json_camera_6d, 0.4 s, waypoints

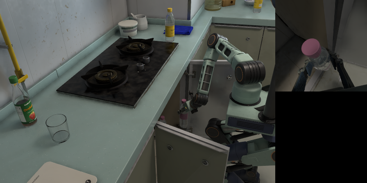R 319 137 1791, -20 33 92, 92 -27 29, 54. Camera 1512, -7 -84 -54
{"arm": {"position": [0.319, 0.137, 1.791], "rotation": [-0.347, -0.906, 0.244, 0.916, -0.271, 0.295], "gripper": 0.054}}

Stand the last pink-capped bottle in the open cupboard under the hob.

{"arm": {"position": [0.252, 0.203, 1.821], "rotation": [-0.617, -0.782, 0.090, 0.658, -0.450, 0.604], "gripper": 0.049}}
